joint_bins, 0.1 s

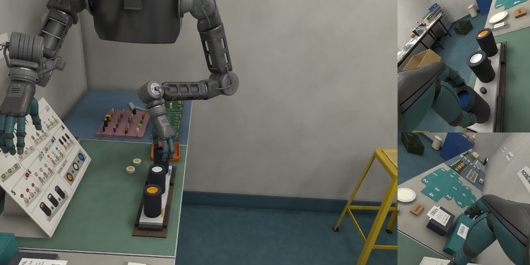R joints 45 12 -24 85 14 -88 22, 679 -162 1163, 0 0 -100, 100 0 0, 96, tips 15 -12 123, 21 106 124, 4 106 125, -13 107 122. L joints -4 22 -46 120 -24 -98 84, 355 132 933, 0 -2 -100, -78 -62 1, 49, tips 16 -14 125, 24 -78 126, 6 -77 125, -10 -43 56. Torso joints 529. Base. Camera 1442 264 1626, -88 0 -48, -3 100 5

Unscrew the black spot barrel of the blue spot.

128 128 128 128 128 128 128 255 128 128 128 128 128 128 128 128 128 128 128 128 129 115 134 120 121 113 143 91 128 128 128 128 128 128 128 128 128 128 128 128 128 128 128 128
